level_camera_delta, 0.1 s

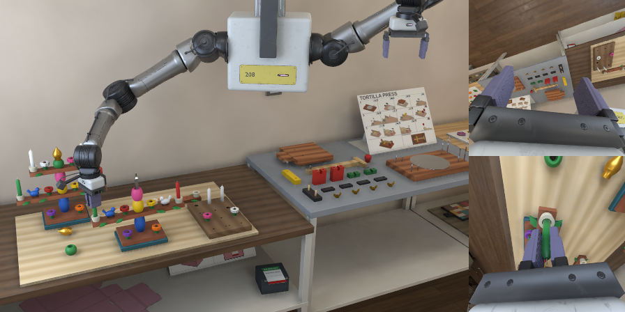R -482 843 1602, 1 100 1, -67 0 74, 13. L 500 318 1548, 0 100 0, -99 0 11, 94. Base. Camera 1037, 0 39 92, 100 0 0

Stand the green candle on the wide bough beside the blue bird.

R500506500500500498496 L500500500 B500500500
